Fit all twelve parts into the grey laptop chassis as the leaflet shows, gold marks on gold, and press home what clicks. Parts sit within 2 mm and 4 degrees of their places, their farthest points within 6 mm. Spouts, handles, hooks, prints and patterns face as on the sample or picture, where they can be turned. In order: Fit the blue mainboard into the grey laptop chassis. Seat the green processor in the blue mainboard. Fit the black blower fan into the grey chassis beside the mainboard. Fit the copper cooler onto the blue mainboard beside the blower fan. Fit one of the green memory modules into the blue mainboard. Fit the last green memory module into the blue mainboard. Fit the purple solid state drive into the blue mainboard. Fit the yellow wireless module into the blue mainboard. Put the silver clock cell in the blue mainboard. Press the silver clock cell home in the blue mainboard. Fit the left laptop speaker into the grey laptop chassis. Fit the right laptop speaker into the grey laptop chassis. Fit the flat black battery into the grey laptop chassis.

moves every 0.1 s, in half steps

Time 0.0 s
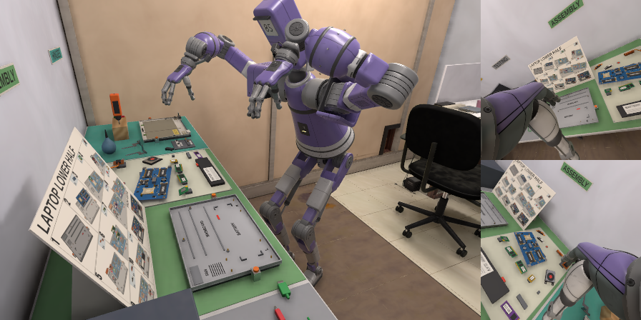C525 R438570544500600500425500434096t515488623i521606624m504606625r487607622e479525633 L518556457500600500575500566096t515512623i521394624m504394625r487393622e599537441

hold
Rm500498500
Ri498500500m500481499r500489501
Ri496500500m500456485r500458494
Ri495500500m502445462r502437467
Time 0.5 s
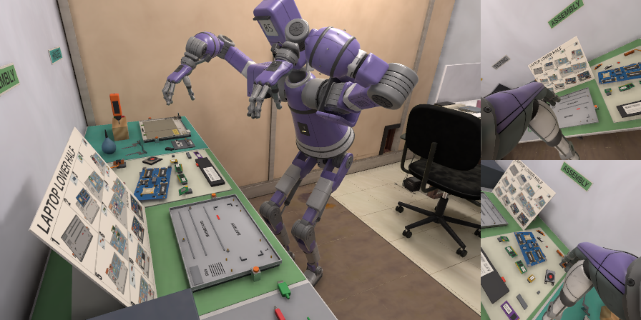C525 R438570544500600500425500434086t515488623i518605624m504572617r487577620e479525633 L518556457500600500575500566096t515512623i521394624m504394625r487393622e599537441

Rm502459456r503449447
Ri498500500m502482469r502478457
Rr501496479
Rm500499494r500499493
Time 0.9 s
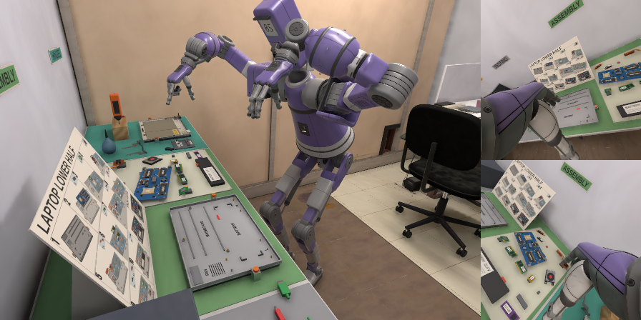C525 R439570544500600500425500434071t515488623i516605624m506543579r490540570e479525633 L518556457500600500575500566096t515512623i521394624m504394625r487393622e599537441

Ri500499500m500500495r500500495
Rt500506501i500494501 L510504497500502500500
Rt500511501i500489501 L522512493500504500500
Rt500512501i500485501 L543524488500508500500
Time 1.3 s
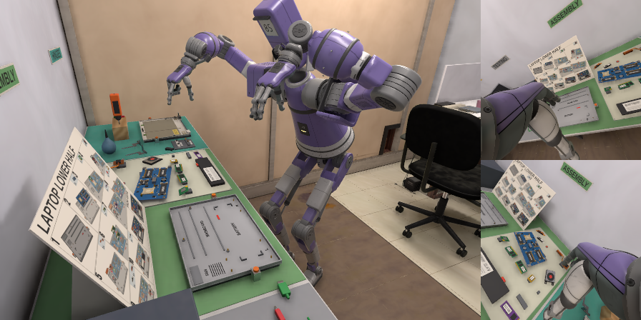C525 R438570544500600500425500434059t515496624i516596625m506543574r490540566e479525633 L521558456500600500576500565096t515512623i521394624m504394625r487393622e601538440

Rt500513500i500486500 L561536483500512500500
Rt500513500i500487500 L572542481500516500500
Rt500513500i500494500 L578544479500516500500
Rt500506500i500495500 L578544479500516500500
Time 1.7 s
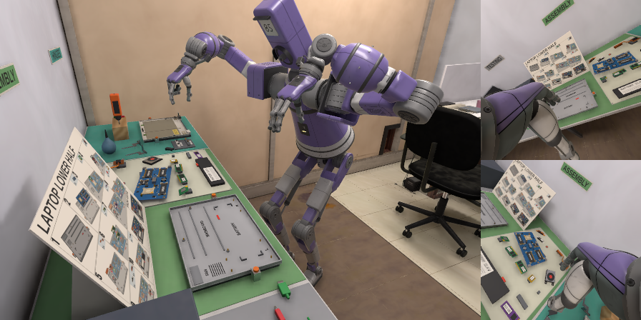C525 R438570544500600500425500434036t515511624i516582625m506543574r490540566e479525633 L536566452500600500583501556096t515512623i521394624m504394625r487393622e619548442

Rt500504500i500496500 L578542479500516500500
Rt500503500 L578542479501516498500
Rt500504500i500496500 L578544479501516498500
Rt500511499i500489499m500500497r500500497 L576544478500516500500
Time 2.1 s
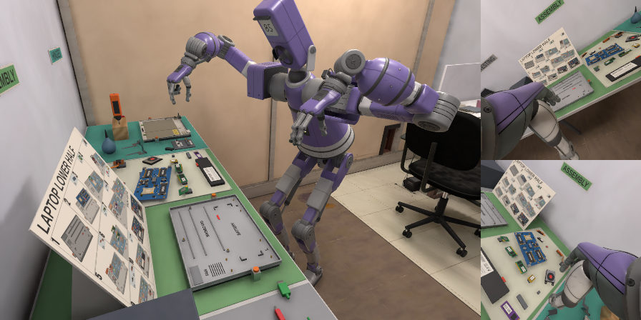C525 R438570544500600500425500434030t515515624i516577625m506543574r490540566e479525633 L552575448500600500589500546096t515512623i521394624m504394625r487393622e639557451

Rt500501500i500498500m501500500r501500500 L578544479500516500500
Ri500503500m500500501r500500501 L578542479501516498500e575536569
Re499504502 L576542478501516498500e563536569
Ri499503500 L576544478500516500500e555534572
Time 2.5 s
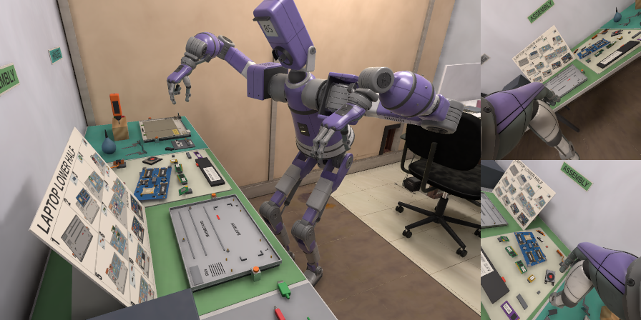C525 R438569544500600500425500434029t515516624i516578625m506543574r490540566e479526633 L568584443500600500593500536096t515512623i521394624m504394625r487393622e655565466

Rt500499500 L576542478500516500500e547528570
L566538481500514500500e536524559
L550528486501510498500
L529516491
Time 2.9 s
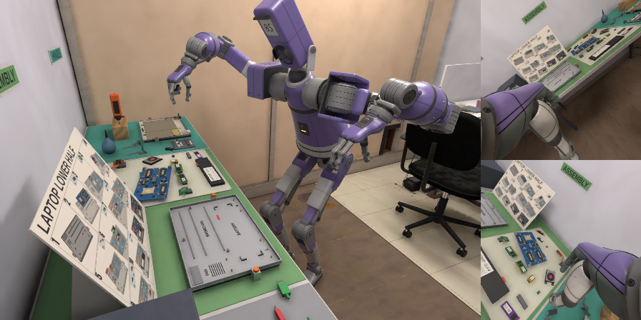C525 R439569544500600500425500434030t515516624i515578625m506543574r490540566e479525633 L579590440499600500596501528096t515512623i521394624m504394625r487393622e663570478

L511508498501502498500
hold
hold
hold
R500496500 L500496500e505488504
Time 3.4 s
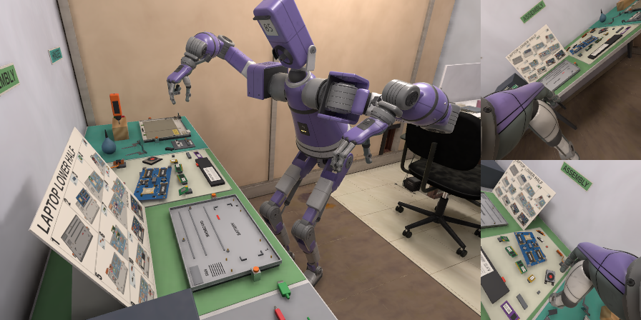C525 R439570544500600500425500434030t515516624i515578625m506543574r490540566e479525633 L581591440500600500596500527096t515512623i521394624m504394625r487393622e664570479

R500486500e502486501 L500486500e509456510
R502470501e504474501 L500472500499500502500e512428515
R502458501e504462501 L500458500e510416514
R500448500e504456499 L500448500e507414509
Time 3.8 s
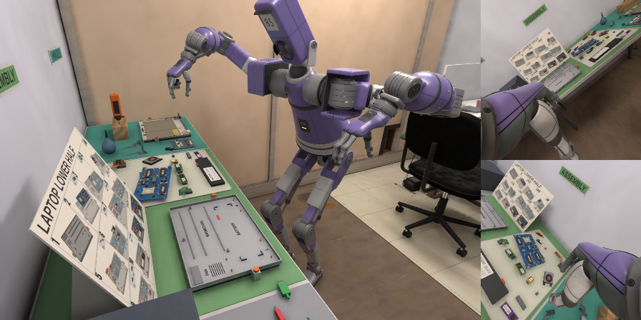C525 R439563545500600500425500434030t515516624i515578625m506543574r490540566e479521633 L581585440499600500596501527096t515512623i521394624m504394625r487393622e665558481

R500448500499500502500e504454499 L500448500e504422506
R500448500e506452502 L500450500e504430506
R500454500e504452501 L501454498e504436506
R500454500e504450499 L500454500e504436506
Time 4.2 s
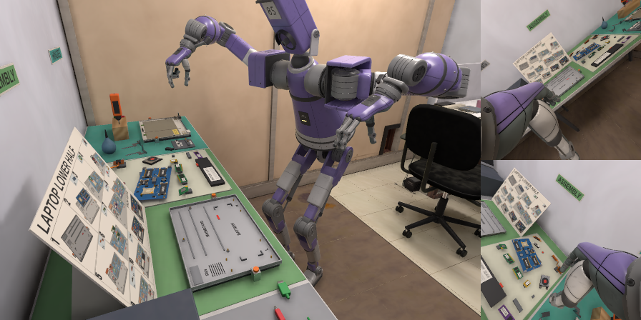C525 R439552545499600500425499434030t515516624i515578625m506543574r490540566e480511633 L581574440499600500596501527096t515512623i521394624m504394625r487393622e666543482

R500456500e504452499 L500456500e502438505
R499458502e504454501 L500458500498500499500e503444503
R499454502e506450502 L500454500e503442503
R500456500e506450500 L500456500e503442503
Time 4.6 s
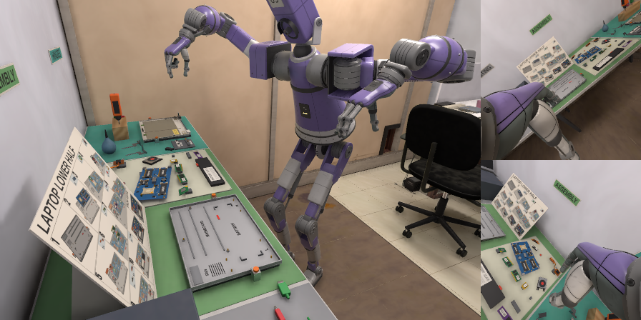C525 R439543545499600500425499434030t515516624i515578625m506543574r490540566e481501633 L581565440500600499596501527096t515512623i521394624m504394625r487393622e667530483

R500458500e504452499 L500460500e503444503
R501456498e504452499 L500458500e504444501
R500460500e506450500 L500460500e504444501
R500462500e506450500 L500462500e504442501
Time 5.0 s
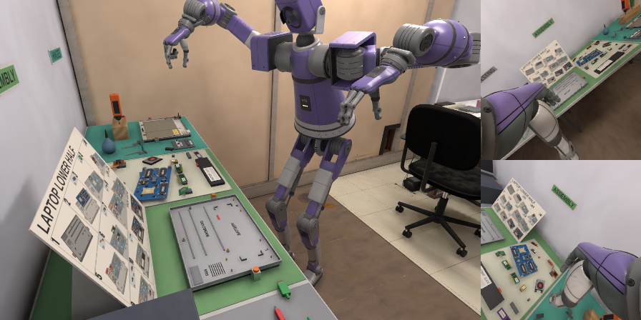C525 R439534545499600500425499434030t515516624i515578625m506543574r490540566e483491632 L581556440500600499596501527096t515512623i521394624m504394625r487393622e667519483

R500470500e504452499 L500468500e503442499
R499478497e501452496 L500476500e503444497
R497494497501500498500e499468496 L498490499503500499500e501456498
Le499476497
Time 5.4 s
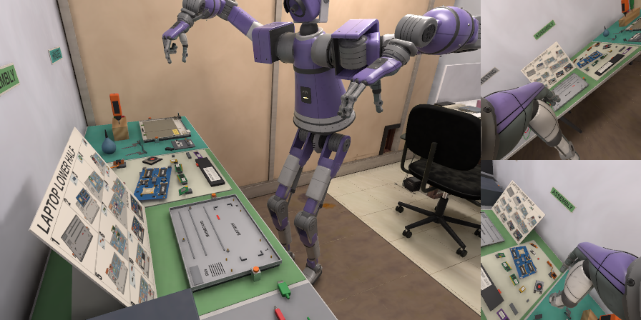C525 R438531544500600500425500433030t515516624i515578625m506543574r490540566e483481632 L581553440500600500596500527096t515512623i521394624m504394625r487393622e668508483

hold
hold
L502498501
hold
B501501500
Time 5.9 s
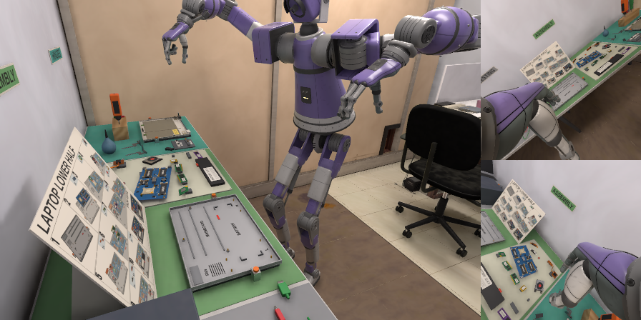C525 R439531544500600500425500434030t515516624i515578625m506543574r490540566e483481631 L581553440500600500596500527096t515512623i521394624m504394625r487393622e667507482

B505505499
B510510498
B515515497
R500500494 B519519497
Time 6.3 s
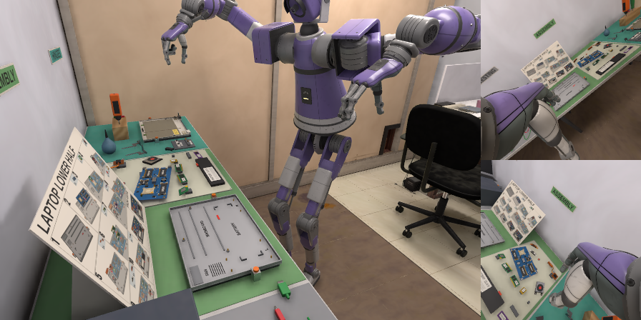C525 R438531541500600500425500434030t515516624i515578625m506543574r490540566e483481627 L580553435500600500596500527096t515512623i521394624m504394625r487393622e667507477

B524523496
B527527495
B531531494
B534534494
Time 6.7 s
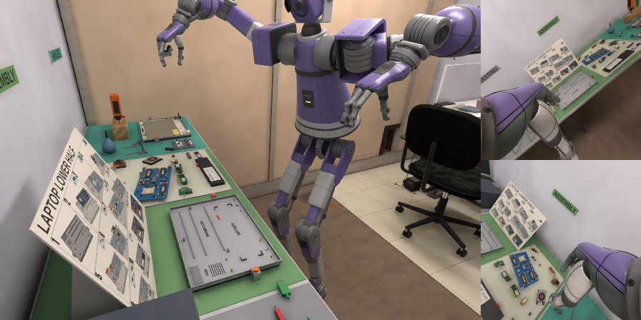C525 R437531527500600500424500435030t515516624i515578625m506543574r490540566e483481613 L577553420500600500597500525096t515512623i521394624m504394625r487393622e665507461

B536535494
B537537494
B539538493
B540539493
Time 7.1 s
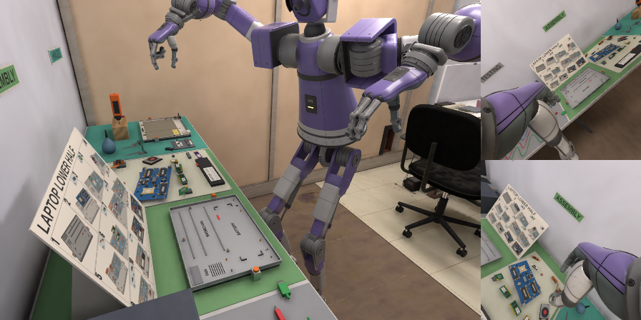C525 R435531510500600500423500436030t515516624i515578625m506543574r490540566e482481593 L574553401500600500597500524096t515512623i521394624m504394625r487393622e661507438

B540540493
B539539493
B538538493
B537536493
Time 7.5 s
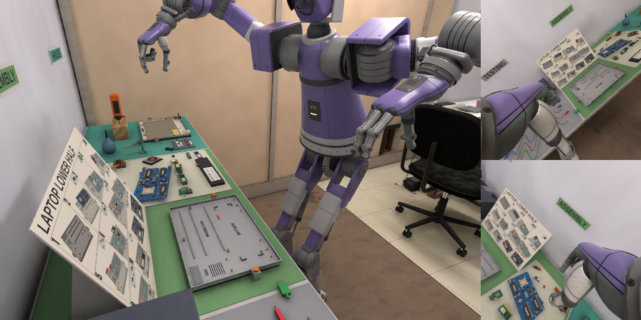C525 R432531488500600500422500438030t515516624i515578625m506543574r490540566e481481573 L568553375500600500598500522096t515512623i521394624m504394625r487393622e657507413

B535535494
B533532494
B529529495
B525525495
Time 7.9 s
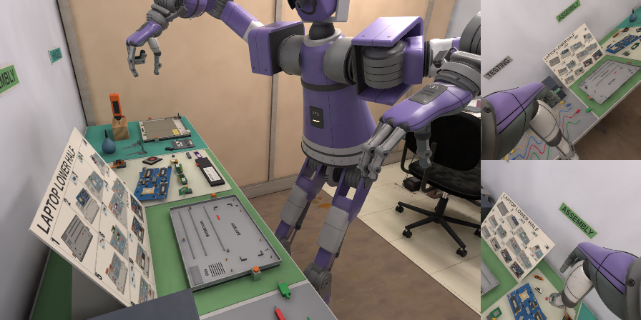C525 R429531471500600500421500439030t515516624i515578625m506543574r490540566e480481555 L563553356500600500598500520096t515512623i521394624m504394625r487393622e653507393

B521521496
B517516497
B513512498
B508508499
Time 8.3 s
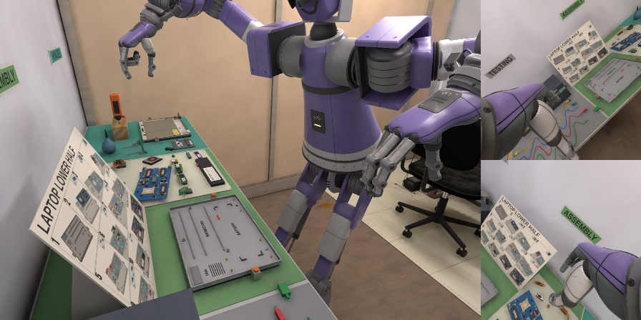C525 R428531462500600500420500440030t515516624i515578625m506543574r490540566e479481546 L561553346500600500598500519096t515512623i521394624m504394625r487393622e651507382

hold
hold
hold
hold
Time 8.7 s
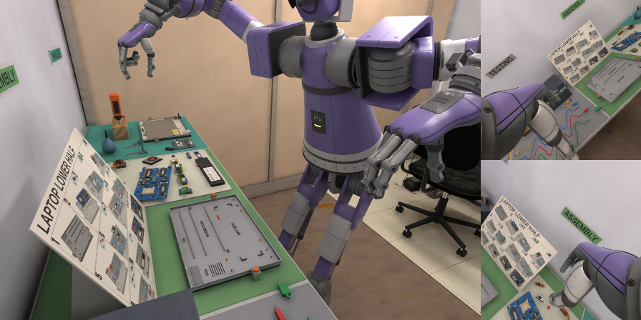C525 R428531462500600500420500440030t515516624i515578625m506543574r490540566e479481545 L561553345500600500598500519096t515512623i521394624m504394625r487393622e651507381

hold
hold
hold
hold
hold
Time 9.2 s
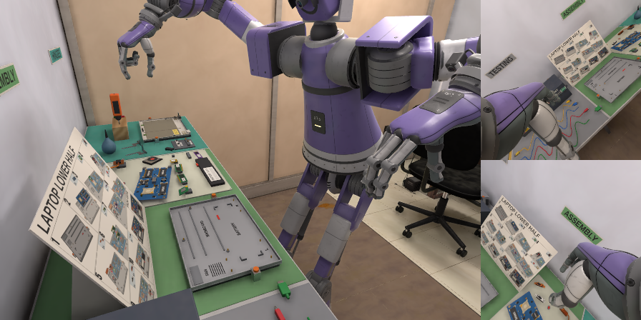C525 R428531461500600500420500440030t515516624i515578625m506543574r490540566e479481545 L561553345500600500598500519096t515512623i521394624m504394625r487393622e651507381

hold
hold
R496502505
R490504518
R479510535501498498500e504516518
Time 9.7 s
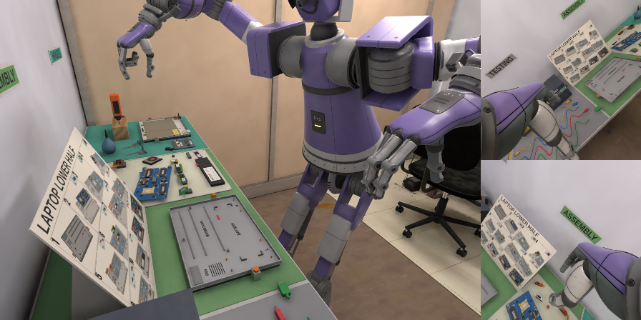C525 R426532464500600500420500440030t515516624i515578625m506543574r490540566e479482545 L561553345500600500598500519096t515512623i521394624m504394625r487393622e651507381

R471518553e508522526
R463528568503496497500e508532532
R462538578503494497500e508542539
R461554586502490494500e507554541
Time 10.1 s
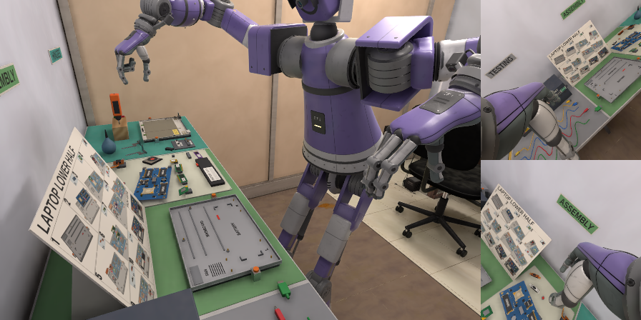C525 R419538478502600501422503437030t515516624i515578625m506543574r490540566e481489552 L561553345500600500598500519096t515512623i521394624m504394625r487393622e651507381

R463568587500486494500e505562540
R468588584501480492500e502574537
R476600574500476494500e498578529
R483618560500470494500
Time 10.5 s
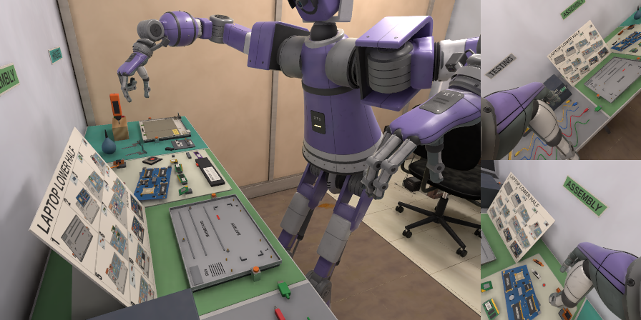C525 R413557494508600501433506426030t515516624i515578625m506543574r490540566e481504560 L561553345500600500598500519096t515512623i521394624m504394625r487393622e651507381

R492624540498466495500e490586511
R502632520498460495500e487584502
R509632499496456499500
R513628481497454501500e478580479 Le500502500
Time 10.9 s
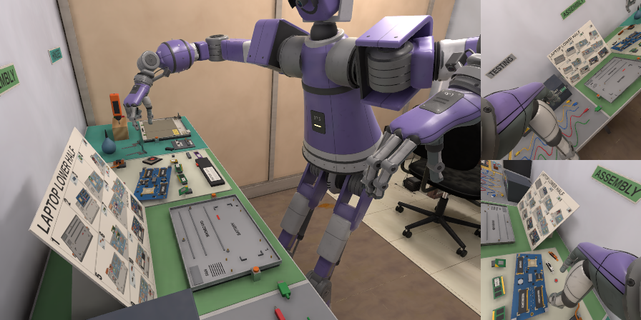C525 R413580497510599501453506412030t515516624i515578625m506543574r490540566e478521560 L561553345500600500598500519096t515512623i521394624m504394625r487393622e651507381

R518620466497452503500e474576472
R519604454496452505500e472564465
R523594453498454506500e473552463
R519582452497456508500e474544461
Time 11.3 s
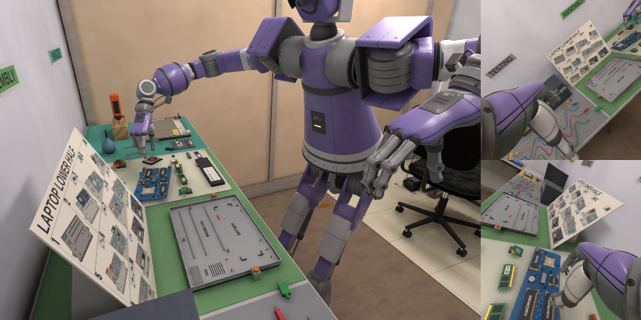C525 R418605488506600501489502401030t515516624i515578625m506543574r490540566e472535553 L561553345500600500598500519096t515512623i521394624m504394625r487393622e651507381

R515562457497462509500e479532465
R514552460497466508500e480528465
R511536470497474508500e484518473
R507526479498482506500e490510481
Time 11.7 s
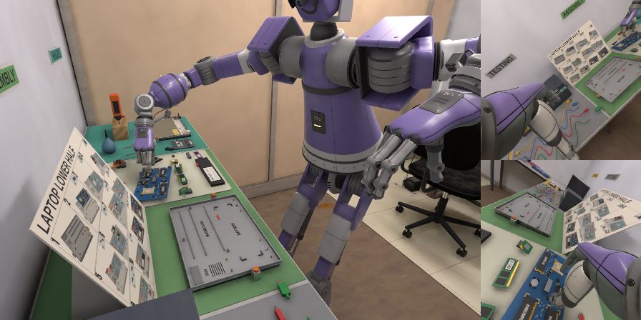C525 R420615481501600500511500401030t515516624i515578625m506543574r490540566e468541546 L561553345500600500598500519096t515512623i521394624m504394625r487393622e651507381

R504512489
R503504497500496500500
hold
R500500500500500500500
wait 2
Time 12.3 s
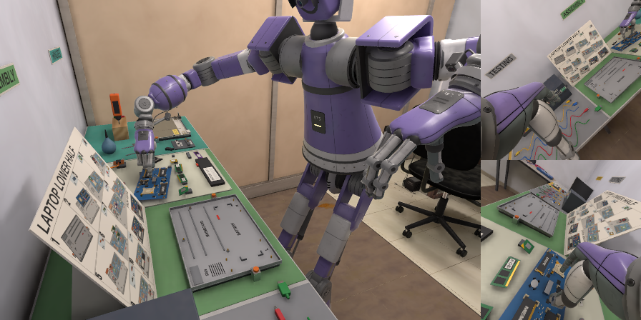C525 R420616480500600500513500401030t515516624i515578625m506543574r490540566e468542545 L561553345500600500598500519096t515512623i521394624m504394625r487393622e651507381

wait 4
R500512500t500504500i500497500
R502524501502500501500t500505500i500495500
R504536501t500505500
R502538501t500504500i500496500
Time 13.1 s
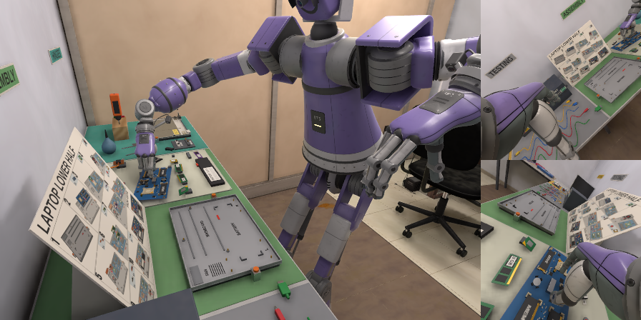C525 R421620480500600501513501401024t515520624i515574625m506543574r490540566e468543544 L561553345500600500598500519096t515512623i521394624m504394625r487393622e651507381

R500534500t500504500i500496500
R500526500t500504500i500496500
R500518500t500504500i500496500
R500510500t500504500i500496500
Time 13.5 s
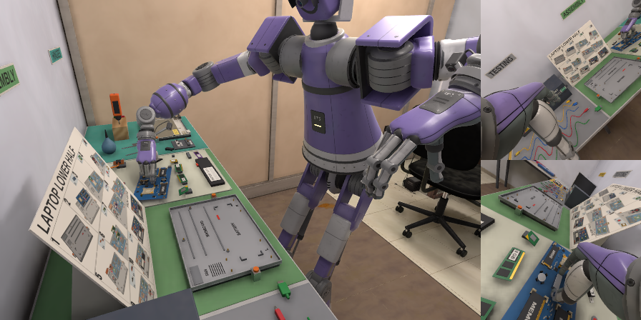C525 R421626480500600501513501401018t515524624i515570625m506543574r490540566e468546542 L561553345500600500598500519096t515512623i521394624m504394625r487393622e651507381

R500506500t500504500i500496500
Rt500499500i500496500
Rt500499500i500495500
Ri500494500
Ri500494500
Rt500502499i500497499
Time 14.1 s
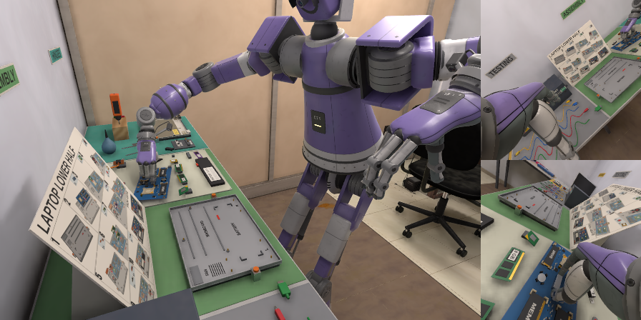C525 R421626479500600500513500401016t515523625i515567626m506543574r490540566e468547542 L561553345500600500598500519096t515512623i521394624m504394625r487393622e651507381

Rt501507499i501493498m500500499r500500499
Rt501511498i502489497m500500497r500500497
Rt501514497i502488497
Rm500500497r500500497
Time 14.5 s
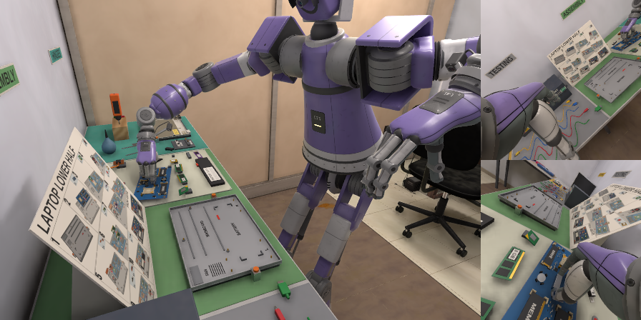C525 R421626480500600500513500401014t515525624i516565625m506544572r490540564e468547542 L561553345500600500598500519096t515512623i521394624m504394625r487393622e651507381

Rm500500497r500500497
Rm500500497
R502502501m500500497r500500497
R502496501
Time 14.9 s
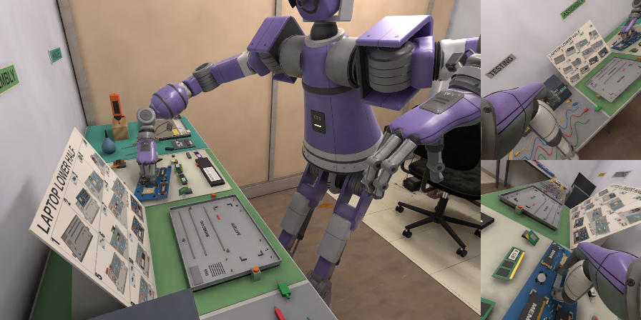C525 R421626480500600500513500401014t515525624i516566626m506544568r490540561e468547542 L561553345500600500598500519096t515512623i521394624m504394625r487393622e651507381

R500490500m500500497r500501497
R498482499
R500474500m500500497r500501498
R499462502
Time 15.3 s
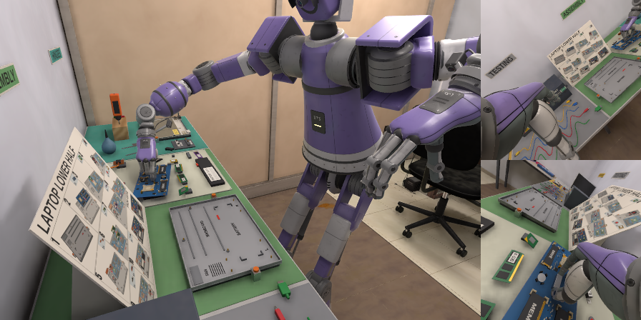C525 R421622480500600501513501401014t515525624i516566626m506544565r490541557e468545543 L561553345500600500598500519096t515512623i521394624m504394625r487393622e651507381

R499450502m500501498r500501498
R500456500
R500470500
R501484498
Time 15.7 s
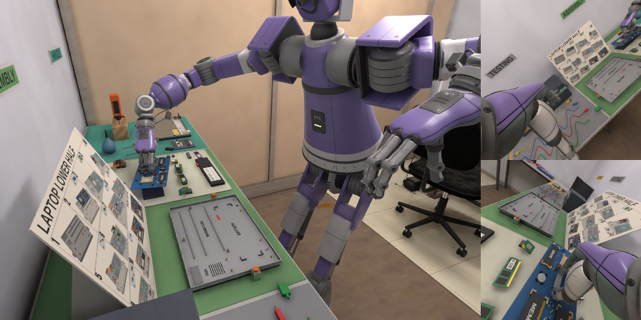C525 R421614480500600501514501401015t515525624i516566626m506545563r490542556e468541546 L561553345500600500598500519096t515512623i521394624m504394625r487393622e651507381

hold
R500498500
hold
hold
hold
